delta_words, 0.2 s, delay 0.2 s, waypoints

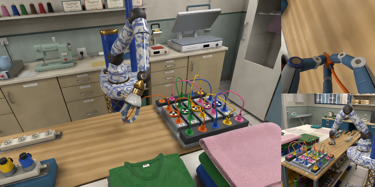R -116 549 712, -44 80 -41, 57 60 55, 9, tips 0 -12 142, 12 6 143, -12 5 143. Base. Camera 612, -3 48 88, 100 7 0

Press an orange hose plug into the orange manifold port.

R right 5 up 8 away 5 tipaway 2 cw 4 tipright 6 open 15t500523484i467482469m534483469 B500500500
